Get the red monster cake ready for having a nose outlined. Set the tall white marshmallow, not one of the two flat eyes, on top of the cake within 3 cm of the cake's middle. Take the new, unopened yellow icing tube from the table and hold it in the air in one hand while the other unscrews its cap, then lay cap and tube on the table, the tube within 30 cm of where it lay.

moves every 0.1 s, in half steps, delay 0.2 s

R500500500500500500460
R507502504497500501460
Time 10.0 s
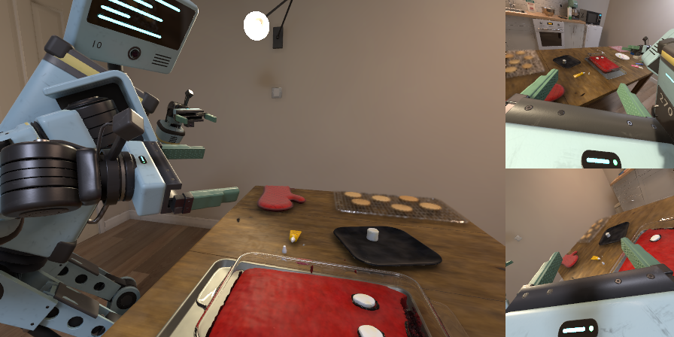C511 R492520349579507561554539426110e373533323 L456503497563518424422504437110e384560549

R517508512495500503460
R535516526492498506466
R556524540487498508500
R570530549482498509500
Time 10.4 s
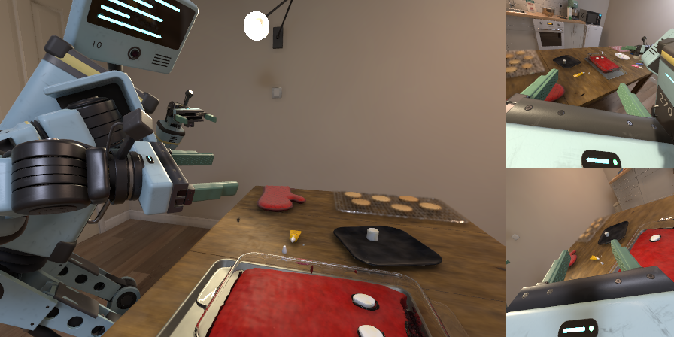C511 R495521351579510561554538425069e375531321 L456503497563518424422504437110e384560549

R575532552482498511500
R565530545484500510500
R548524533487500508500
R536516525490500505500e570434479
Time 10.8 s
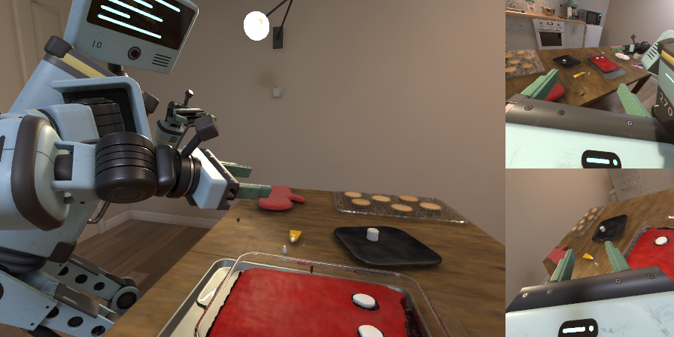C511 R511527362576523561553532422056e392516306 L456503497563518424422504437110e384560549

R534514524492500506500e568446485
R534514524492500506500e564460490
R530514523492500504500e555480493
R529514520492498504500e552500496
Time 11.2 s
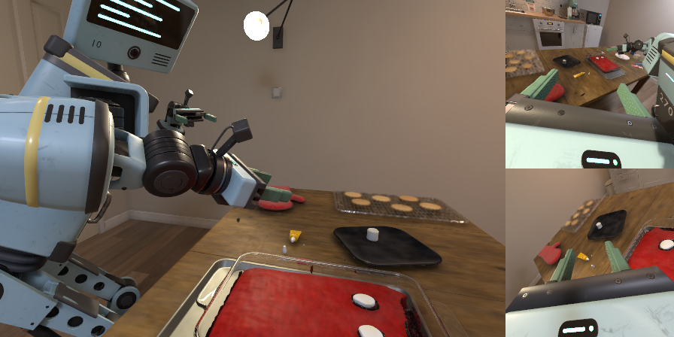C511 R519531368574531559552529420056e409501300 L456503497563518424422504437110e384559549

R528512518492498504500
R528514518492500504500
R528514518494500504500
R538518525492500506500e560546503
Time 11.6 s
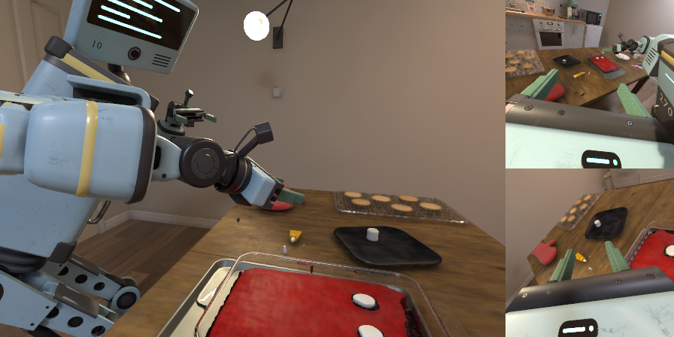C511 R526534373572537558552526419056e421499299 L456503497563518424422504437110e384560549

R560528543485498508500e592562509 Le498500499
R575536552482498511500e619552522
R579538554481498513500e624524533
R577538553480498510500e623492541
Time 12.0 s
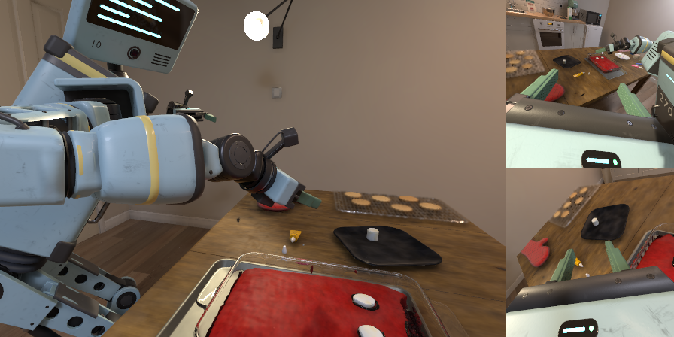C511 R537539380570545555552522417056e436509299 L456503497563518424422504437110e384559549

R577538553480498510500e619470548
R577542553479498512500
R578538551480498510500
R578540551482500511500
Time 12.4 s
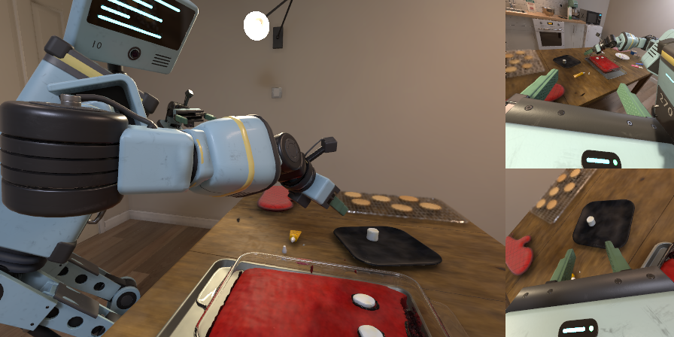C511 R554548392564559549551514415056e463509308 L456503497563518424422504437110e384560549

R576540550481500513500
R574540550479498512500
R573538547482498511500
R561534539485498508500
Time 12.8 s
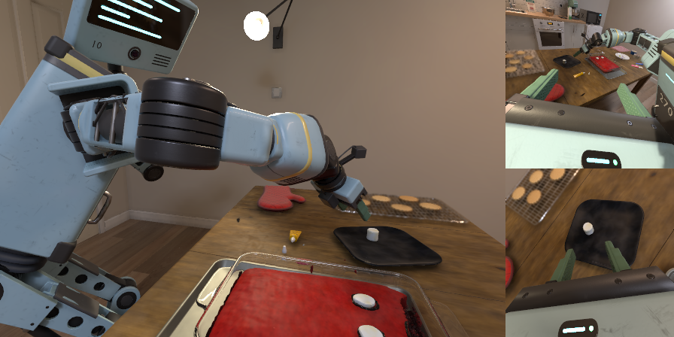C511 R572556404558571540551506414056e485502324 L456503497563518424422504437110e384560549

R542522526490498505500
R523514514495500503500
hold
R502502501500500500500
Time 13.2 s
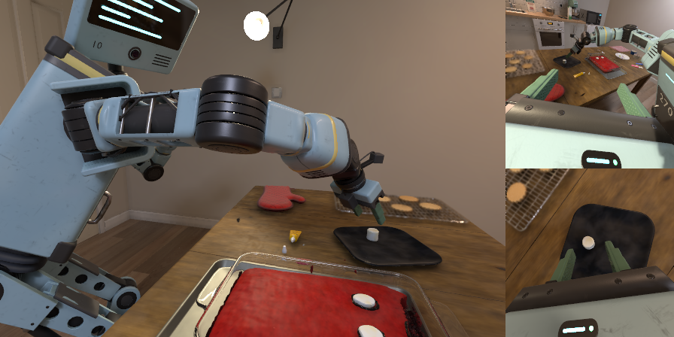C511 R583562412553578533552500415056e498500342 L456503497563518424422504437110e384560549

hold
hold
hold
R503510503e503508505
R508520509e506510513
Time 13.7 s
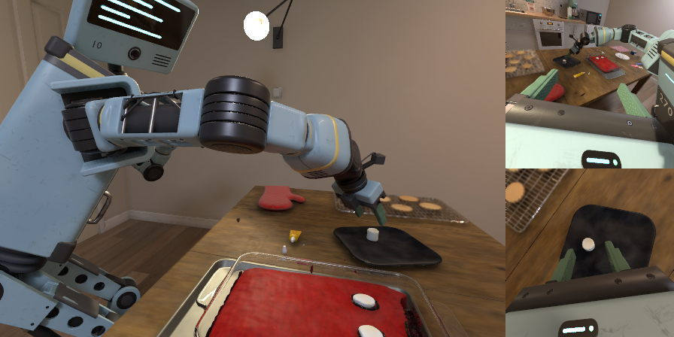C511 R584563412553578533552500415056e499500344 L456503497563518424422504437110e384560549

R512536515e514506528
R517546518498500499488e515504537
R516540516e518504540
R513534511e513504532
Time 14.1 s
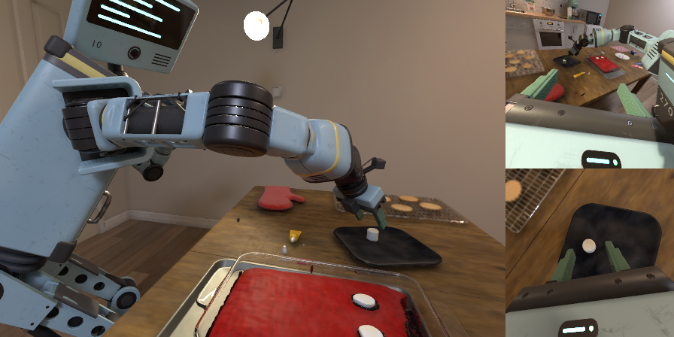C511 R585567414553578533552500415056e501501347 L456503497563518424422504437110e384560549

R511526506e509502524
R507520504e506510515
R505510504e502506507
hold
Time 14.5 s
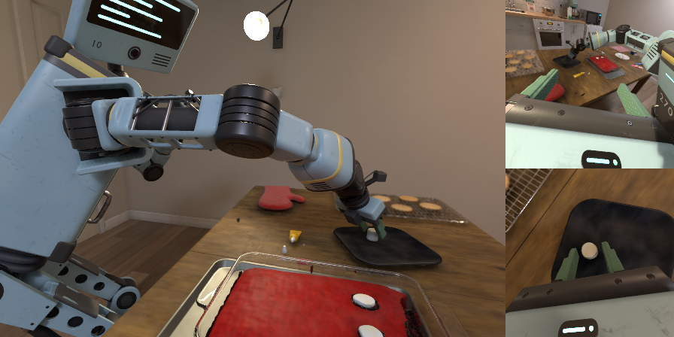C511 R589575417553578533552500415044e504502354 L456503497563518424422504437110e384559549

hold
R500500500500502500480
hold
hold
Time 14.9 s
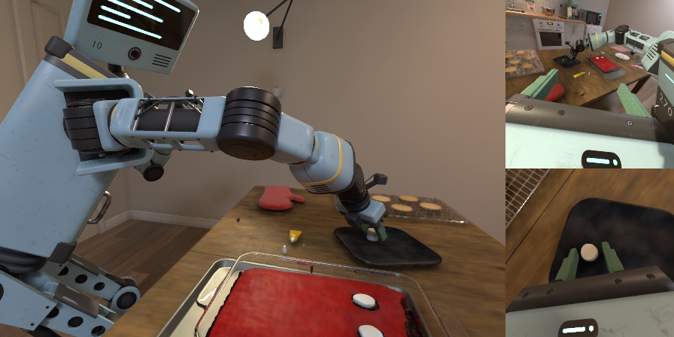C511 R589577418553578533552500415044e504503355 L456503497563518424422504437110e384560549

hold
hold
hold
R499486497
R497470495
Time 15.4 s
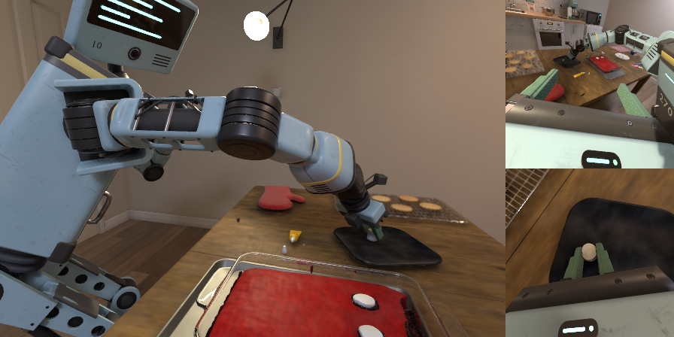C511 R589577418554578532552500414024e504503355 L456503497563518424422504437110e384560549

R494444492
R489426488
R481420475500504500500
R470432458501512503500e471476442
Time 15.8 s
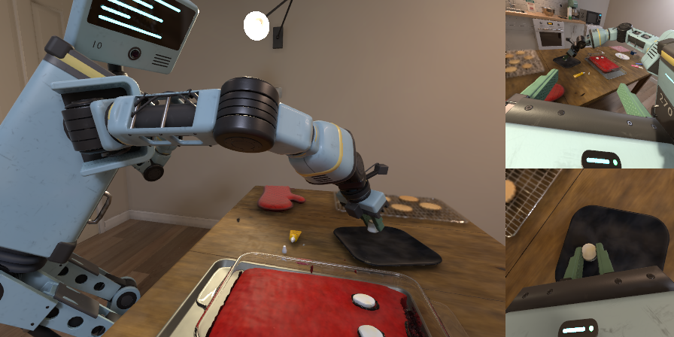C511 R588567416554578532552499414024e503499352 L456503497563518424422504437110e384560549

R456456441501522503500e462488431
R449478426500530500500e457498427
R442494420500534500500e454514428
R439500417500534500500
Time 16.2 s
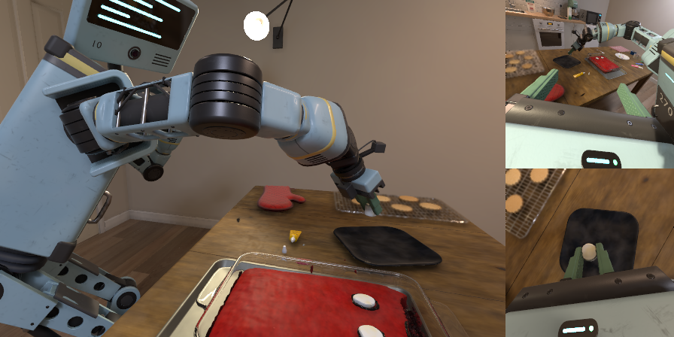C511 R581555405557578526541500409024e496494340 L456503497563518424422504437110e384560549

R440502415500534500500
R440504415499534502500
R438504414499534502500
R440502415500534500500
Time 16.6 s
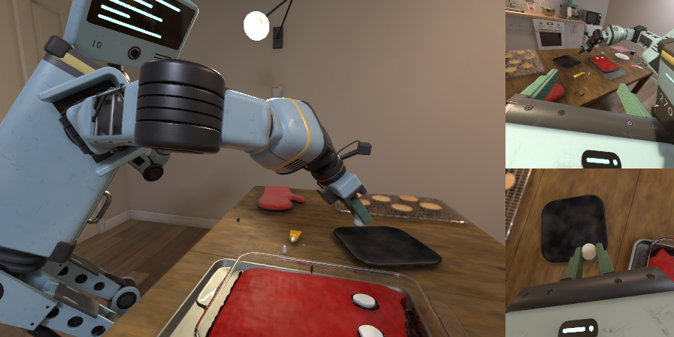C511 R567554386562578510516500401024e485498324 L456503497563518424422504437110e384560549

R438502412500534500500
R438502414499534502500
R438502414499534502500
R438502414499534502500e432542469
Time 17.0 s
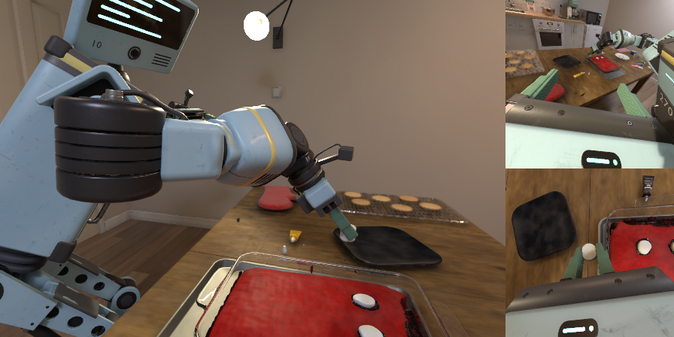C511 R554554367563578494490500400024e471507312 L456503497563518424422504437110e384560549

R438508414499536502500e433536474
R439514417500532500500e429536479
R444522422500520500500
R451530433499508502500
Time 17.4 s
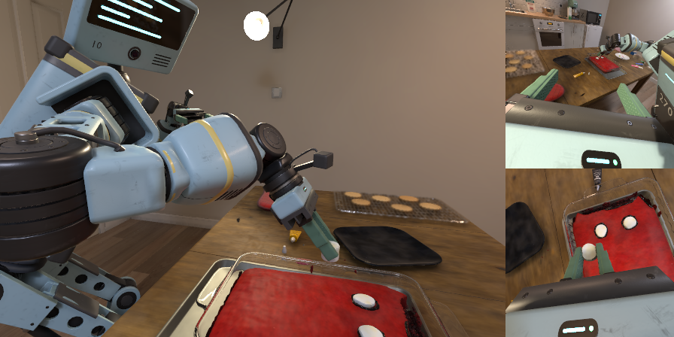C511 R540555348559578479465501406024e456517305 L456503497563518424422504437110e384560549

R465528453
R480520472
R491510489
hold
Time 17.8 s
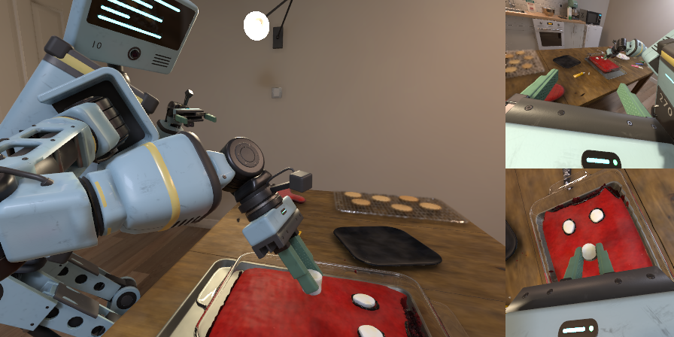C511 R530561336557578475459500409024e439524302 L456503497563518424422504437110e384560549

hold
R500500500
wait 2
R498512499
R498522499
R498524499
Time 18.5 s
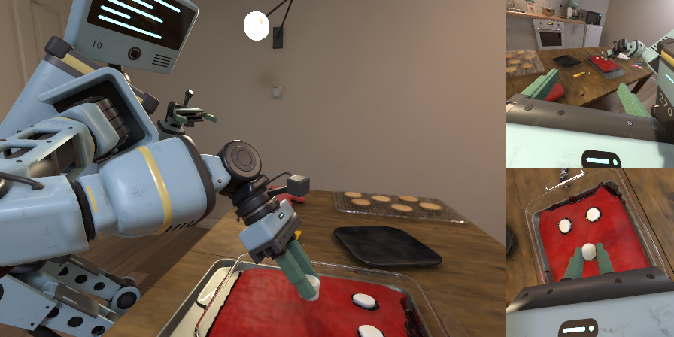C511 R530561335557578475459500409024e437525302 L456503497563518424422504437110e384560549

R498518499500500500524
R500510500
hold
hold
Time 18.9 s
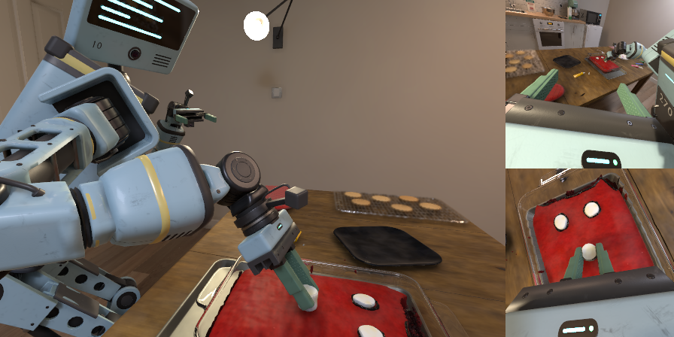C511 R529566334557578475459500409028e436526302 L456503497563518424422504437110e384560549

hold
hold
R496486501
R492468506e499490497
R487446519
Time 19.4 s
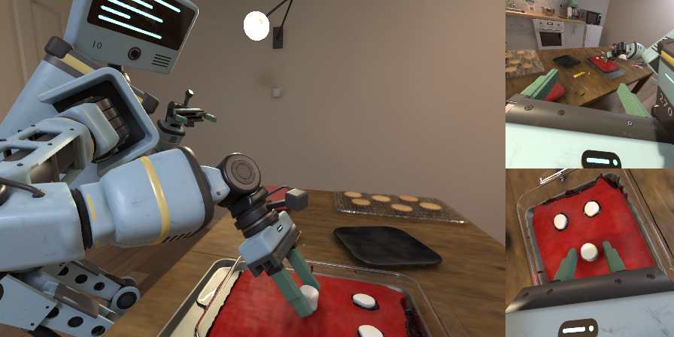C511 R529566334557578475459500409048e436526302 L456503497563518424422504437110e384560549

R487434532497496501500
R493448540497482503500
R501474542497470508500
R505488548497466509500
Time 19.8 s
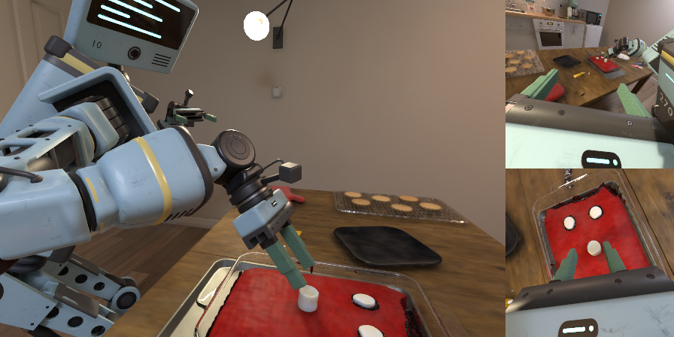C511 R527556339557578475461500408048e437524302 L456503497563518424422504437110e384560549

R507496555495464509500
R510500560495464509500
R510502560497464509500
R508502559497464509500
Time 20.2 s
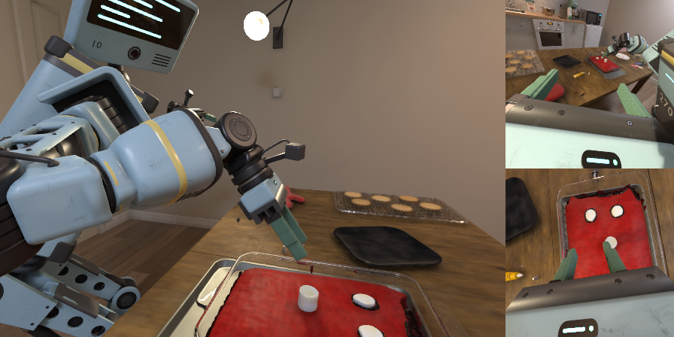C511 R528552349557581487485495401048e443522302 L456503497563518424422504437110e384560549

R508500559495464509500
R508500559495464509500
R508502559497464508500
R508502559497464508500
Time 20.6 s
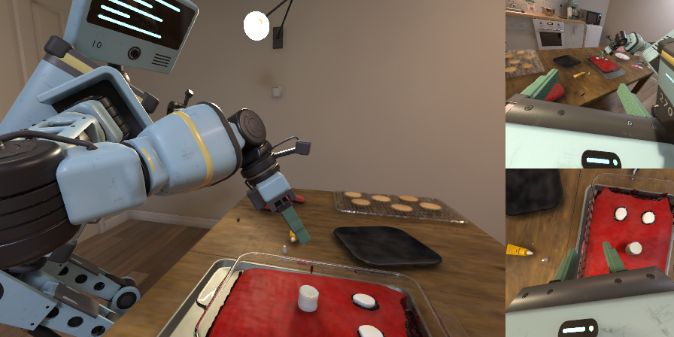C511 R530552363553585499513491401048e452517304 L456503497563518424422504437110e384560549

R508500559497464509500
R508500559497464509500
R508502558497464509500
R508500558495464509500
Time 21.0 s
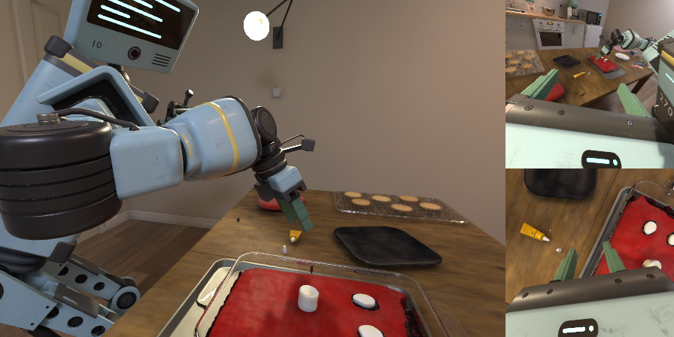C511 R532552376545588510540490409048e462512307 L456503497563518424422504437110e384560549

R506502557495464509500
R505506556497464508500
R505508554497464508500
R504514552495464509500
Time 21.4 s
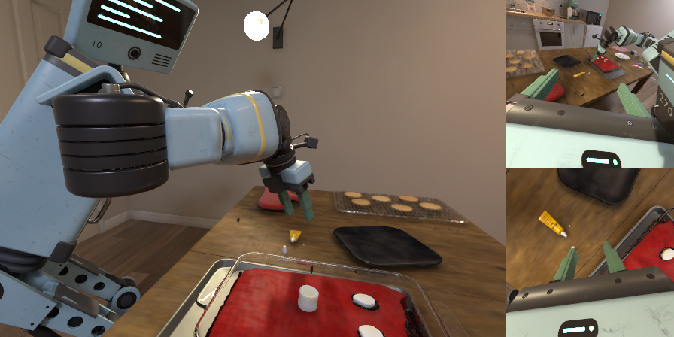C511 R533553389535592518564491424048e473505313 L456503497563518424422504437110e384559549

R503520549495464509500
R503524547497464509500e539486536
R503530543497464509500
R501534540497466508500
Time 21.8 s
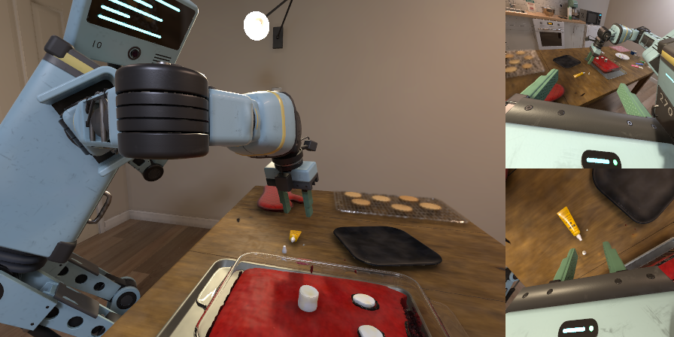C511 R534556401523595523583494445048e482498322 L456503497563518424422504437110e384560549

R500532538497470508500
R499522527496478505500
R499514516499486504500
R500506506499492502500
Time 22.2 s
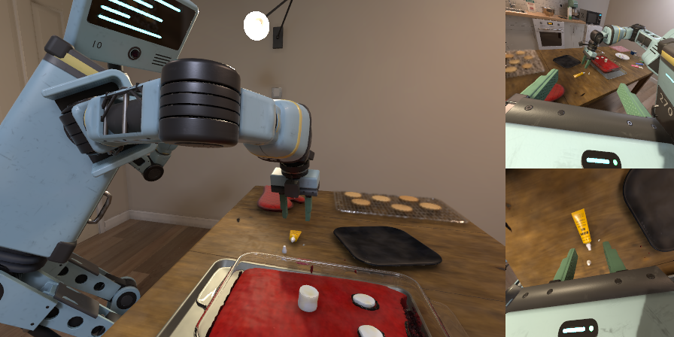C511 R534563411510596525595499468048e490496331 L456503497563518424422504437110e384560549

hold
R500500500
hold
hold
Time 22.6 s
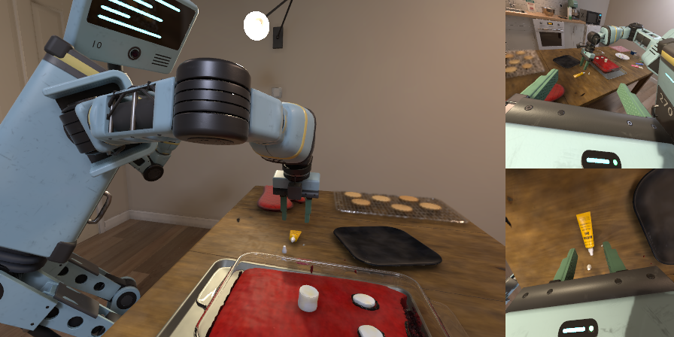C511 R534565413506597525597500475048e493496334 L456503497563518424422504437110e384560549

R499512502
R500526506500500500497
R501538511
R500544513502502501497
R499542510
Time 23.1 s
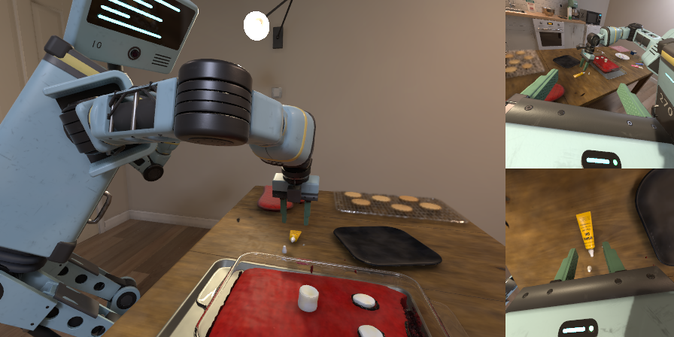C511 R534568414506597525597500475045e493496335 L456503497563518424422504437110e384560549

R500534506501500498497e508514509
R501528504e506512508
R501520504500500500497e504508506 Le500500500
R501510503
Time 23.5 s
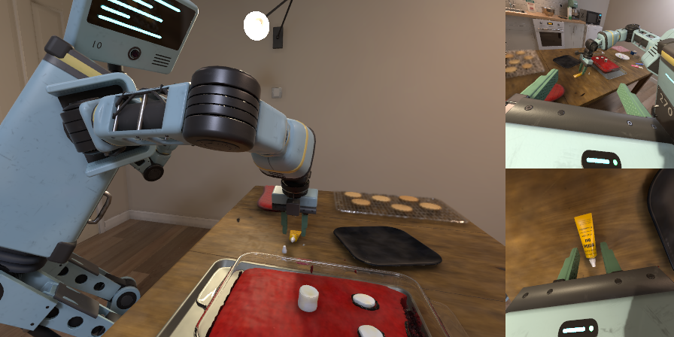C511 R534577416507597525597500475039e495498338 L456503497563518424422504437110e384560549

hold
R500502500
R500502500500500500497
hold
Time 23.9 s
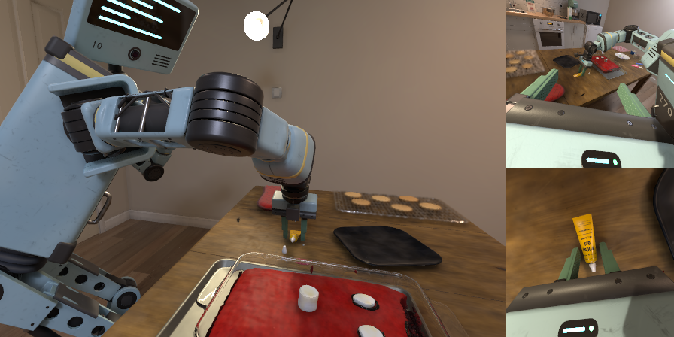C511 R535579417507597525597500475036e496500338 L456503497563518424422504437110e384560549

R500500500500500500497
hold
R500500500500500500497
hold
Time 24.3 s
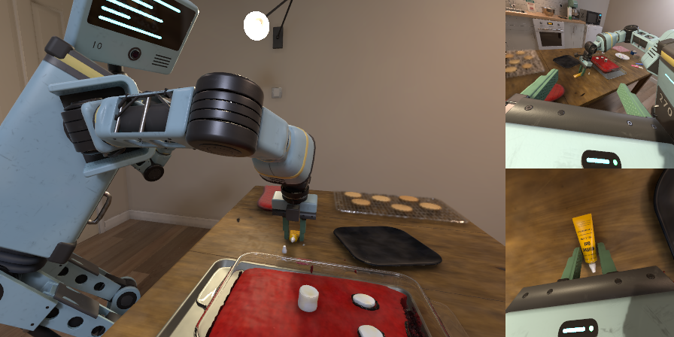C511 R535580417507597525597500474030e496500339 L456503497563518424422504437110e384560549

R500500500500500500497
hold
hold
hold
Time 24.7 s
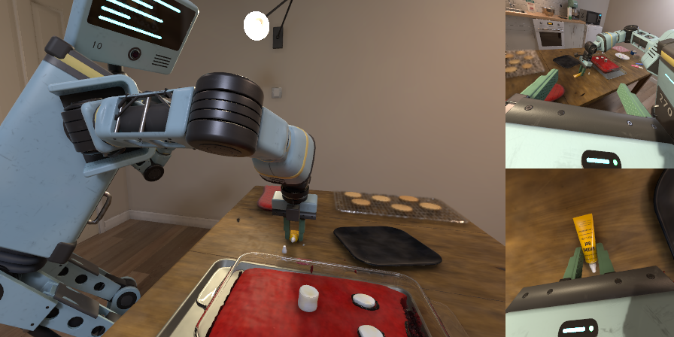C511 R535580417507597525597500474025e496500339 L456503497563518424422504437110e384560549

R499486502500502500500 L504502495503500499460
R499468504501506503500 L509504490505500497460
R498442506501510504500 L515506482509500497460
R499420510500514506500 L523510474512500496460
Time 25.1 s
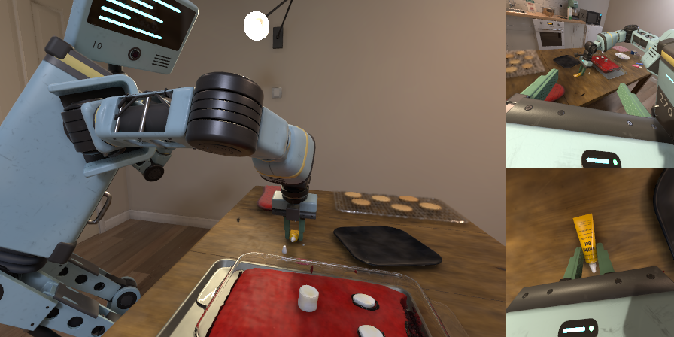C511 R534579417507597525597500474025e496499338 L457504497563518424422505437106e384560549

R498414518500518506500 L530514466516502495463
R496422524502522507500 L537516459521502494500
R496450518501526509500e502486507 L539516458523500493500
R497476509500530513500e504494508 L540516456523500493500
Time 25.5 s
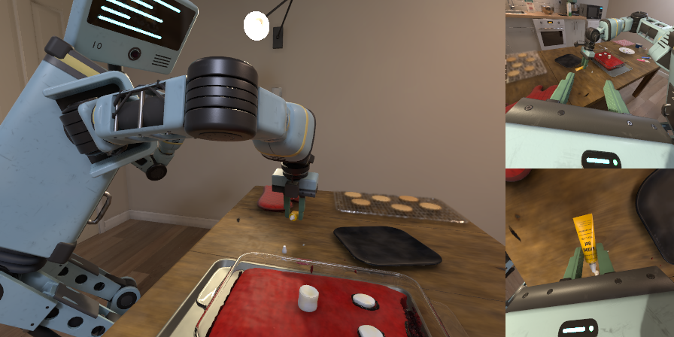C511 R534563419505597525593504464025e495494338 L462506491563523426422513439048e389558548

R498488506502534513500e503496505 L540518454521500492500
R498488506502534513500e503496505 L540518456521502492500
R498488506502532513500 L540518456523502493500
R497488508503532511500 L542516457524500491500
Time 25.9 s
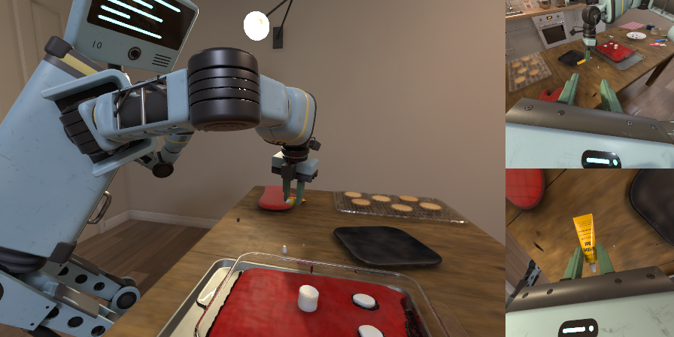C511 R533555422503597525582512444025e496491340 L471509481564532430423528443040e399554546

R498490506501534511500 L542518457522500490500
R497488508500534513500 L540516456521500492500
R497488508502534513500 L540516456523500493500
R500490506503534511500 L540516456523502493500
